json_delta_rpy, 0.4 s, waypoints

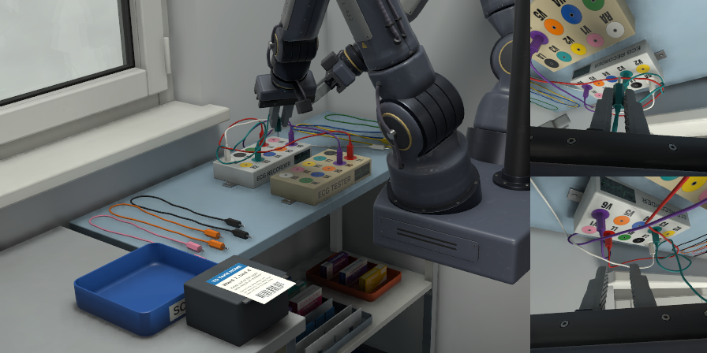R 501 -84 150, 63 43 -65, -56 83 0, 25. L 446 87 161, 45 -33 -83, 59 81 0, 13. Base. Camera -616 1417 707, 59 -72 -36, -78 -63 -3

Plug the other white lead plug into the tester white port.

{"right": {"position": {"x": 0.6, "y": -0.4, "z": 0.6}, "rotation": {"roll": 2.2, "pitch": -3.4, "yaw": -0.1}}, "left": {"position": {"x": 0.0, "y": 0.0, "z": 0.1}, "grip": 0.00}, "base": {"forward": -0.1, "left": -0.2, "turn_left": 0.0}}
